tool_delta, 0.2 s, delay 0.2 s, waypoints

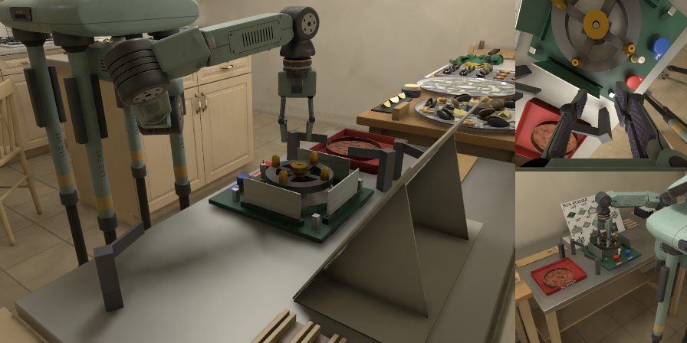R 87 308 930, 1 100 -1, -99 1 10, 44. Base. Camera 445, -1 40 92, 100 2 0

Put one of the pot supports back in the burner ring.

R425507502499500464500 B500500500
